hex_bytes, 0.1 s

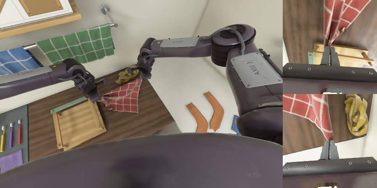R 5 616 480, -10 97 23, -41 -25 88, 2. L -264 623 327, -6 99 14, 46 15 -88, 2. Base. Head -8 60. Camera 1557, 0 87 49, 100 0 0

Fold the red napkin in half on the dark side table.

7EF81285A7CD7FC819F9180180285A800800800F91800800800800800
